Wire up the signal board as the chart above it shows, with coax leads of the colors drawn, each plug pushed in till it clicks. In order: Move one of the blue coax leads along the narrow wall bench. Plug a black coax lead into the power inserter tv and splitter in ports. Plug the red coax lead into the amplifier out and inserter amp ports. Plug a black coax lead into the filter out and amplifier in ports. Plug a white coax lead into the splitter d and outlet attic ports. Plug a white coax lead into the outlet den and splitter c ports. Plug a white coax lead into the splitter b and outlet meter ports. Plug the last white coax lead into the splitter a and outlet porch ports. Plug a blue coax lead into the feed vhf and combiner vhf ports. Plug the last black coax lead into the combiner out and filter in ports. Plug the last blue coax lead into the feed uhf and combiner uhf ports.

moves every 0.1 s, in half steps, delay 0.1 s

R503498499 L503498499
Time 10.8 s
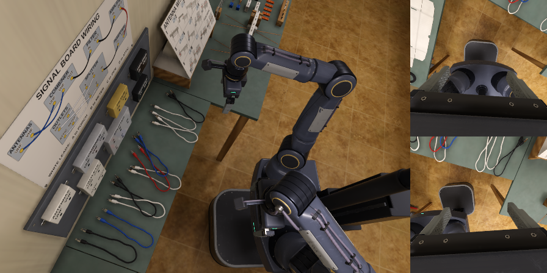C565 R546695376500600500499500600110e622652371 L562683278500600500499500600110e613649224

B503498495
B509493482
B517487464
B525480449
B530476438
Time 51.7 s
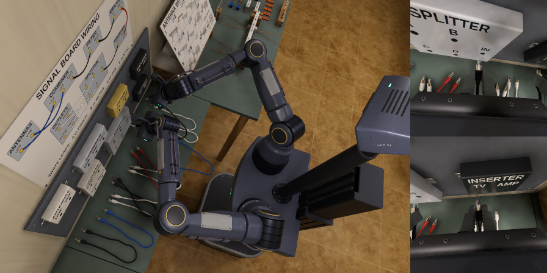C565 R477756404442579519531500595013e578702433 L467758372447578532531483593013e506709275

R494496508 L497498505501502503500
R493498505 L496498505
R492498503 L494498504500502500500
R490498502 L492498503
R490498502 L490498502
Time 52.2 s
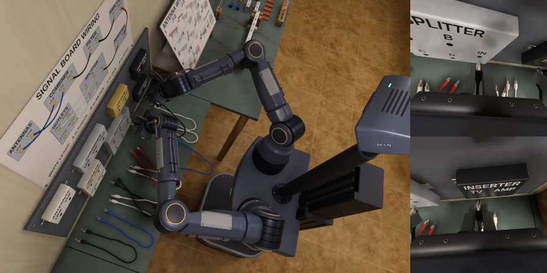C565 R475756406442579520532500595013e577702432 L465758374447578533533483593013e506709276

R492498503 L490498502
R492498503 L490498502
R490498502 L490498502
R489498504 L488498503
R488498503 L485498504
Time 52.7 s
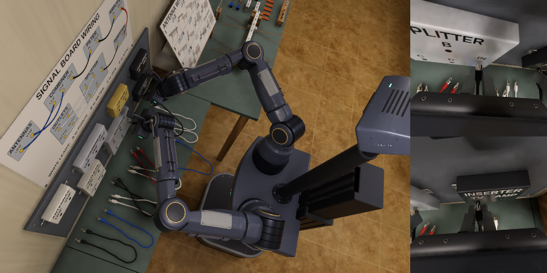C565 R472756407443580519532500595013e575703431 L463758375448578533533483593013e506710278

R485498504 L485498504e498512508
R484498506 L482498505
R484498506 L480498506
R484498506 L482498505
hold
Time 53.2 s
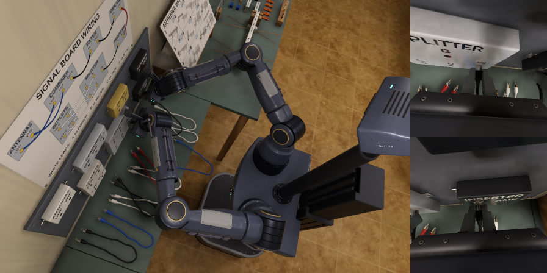C565 R470756408444580519532500595012e573704430 L461758375448579533533483593013e506712279

R495498502502500501500 L490498502501500503500
R498498499500500500500 L496498500502500501500
R503498499 L499498497502500501500
R505498498499500497500 L501496498500500500500
hold
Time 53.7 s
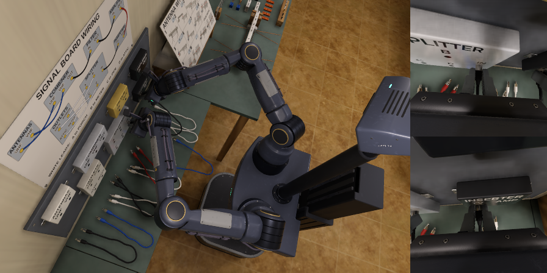C565 R470756408444581519532500595012e574704431 L461758375449580533533483593013e506711279

hold
hold
hold
R504498497500500500511 L501498498502500501512
hold
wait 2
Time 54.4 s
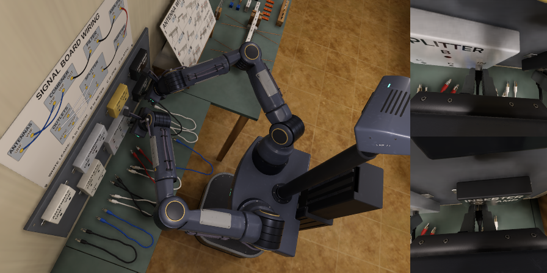C565 R470756408444581519532500595012e574703430 L461758375450580533533482593013e506711279

hold
hold
R505494498 L504494495
R511484496 L511484492
R520474492 L518474486
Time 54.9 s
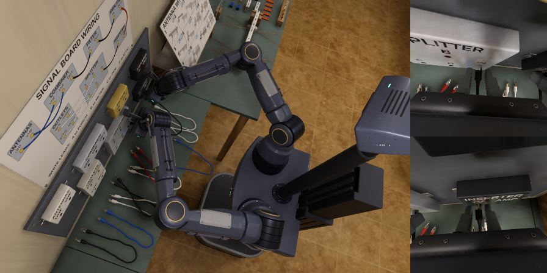C565 R471755407445581519532500595024e574703431 L461757375450580533533482593025e506711278

R526470484e512488503 L523472480497500501500
R531474473 L528474469495500502500
R538480458 L537478456492500503500e504480469
R547486440 L545482439490500502500
R556490425501500498500 L551482427485498504500
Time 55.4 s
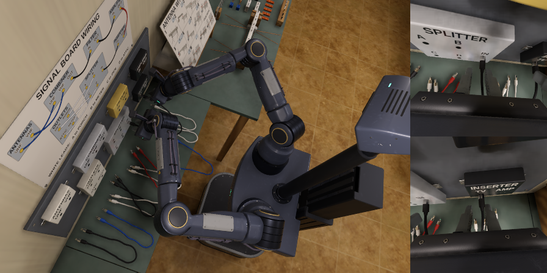C565 R478749402445581519532500595024e578698431 L468751369449580530533486593025e507705273

R555492422e500476487 L552484425480498504500
R549492430499500497500e495482487 L546488431483500503500
R537494447e494488490 L535490446490500502500
R525494461 L525492461495498502500
R515498478 L515494478
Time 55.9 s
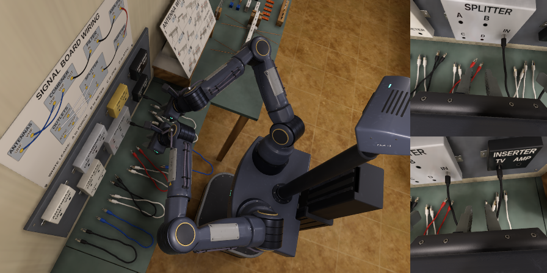C565 R491747384446582519532500595024e578691427 L480747350446581520533499595025e511695260

R509498491 L507498490498500499500
hold
hold
hold
B507498500
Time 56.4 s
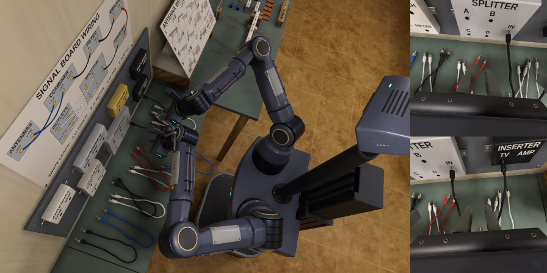C565 R493747382446582519532500595024e578691427 L481747348446582519532500595025e512695259

B521494500
B535489500
B542487500
B543487500
B533491500
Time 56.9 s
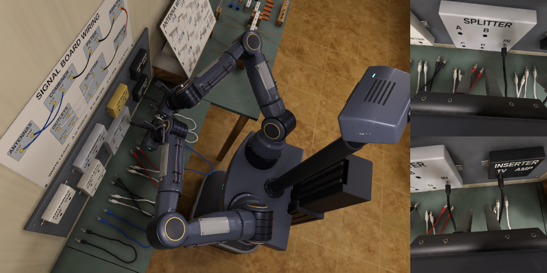C565 R482747389446582519532500595024e567691435 L470747356446582519532500595025e501695267

B516495500
hold
hold
hold
hold
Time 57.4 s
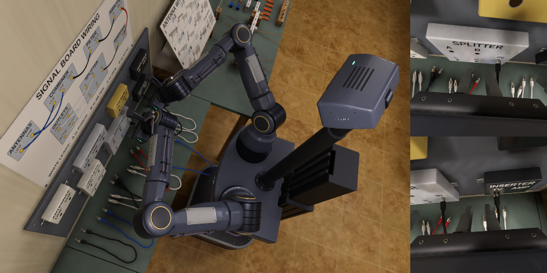C565 R475747394446582519532500595024e560691440 L464747361445582519532500595025e494694272

hold
hold
hold
R509508491500502500500 L502508492500502500497
R515518478500504500500 L499520484500504500500
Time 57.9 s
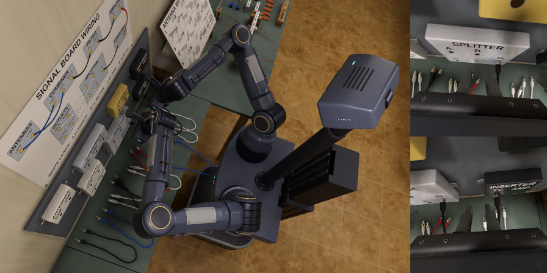C565 R474747395446582519532500595024e560691440 L463747361446582519532500595025e493695272

R524522458497508501500 L498526468500508500500
R532522442496512503500 L500526453500512500500
R544520423495518502500e457500466 L510524434500518500500e515512418
R552516414494522504500e450498456 L522520426500524500500e525512403
R563520415494524504500e448496451 L536522426500526500500e534510401
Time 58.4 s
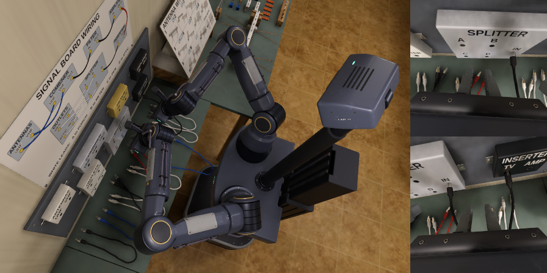C565 R483753380447582522543504590024e551690432 L464754349448582525543500590022e497697254

R570528423494526504500e448498446 L546530433500528500500e537512409
R573540431491526505500e444508442 L548544447500528500500e530522424
R566550441493526505500e442518441 L543554465500528500500e518532444
R548558456494526504500e443528444 L529560494500528500500e500542473
R530564470494526504500e448538451 L515566516498526499500e482552496
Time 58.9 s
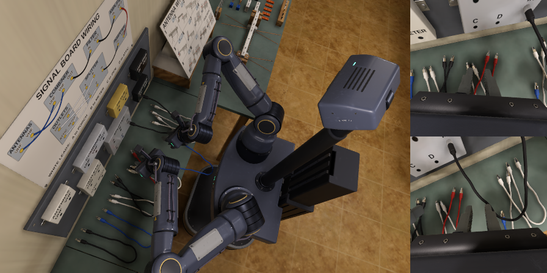C565 R499762363449581528560510579024e540691420 L474763336455582536563500578022e503701238

R505562489494522504500e461542470 L492564540498522499500
R488562503496520505500e470544483 L474564554500520500500
R478548514496514505500 L467550555500516500500
R477534516496510503500 L467536546500512500500
R483520512499508502500 L473522533500508500500
